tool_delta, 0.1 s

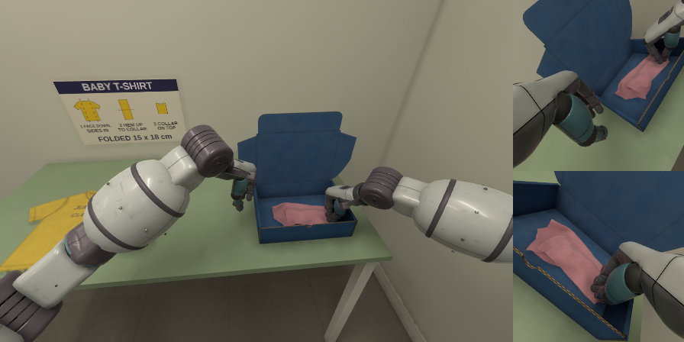R 265 577 541, 0 100 0, -27 0 96, 0, tips 18 55 153, 30 62 155, 5 62 155. L -39 450 493, -1 100 -1, -38 -1 -93, 28, tips 21 -34 153, 30 -82 155, 6 -82 154. Base. Head -5 35. Camera 1380, 0 57 82, 100 0 0

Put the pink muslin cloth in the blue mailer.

R498500501500501497500t506529487i498478490m502490495 L500500500500500500501t500500500i500500500m500500500
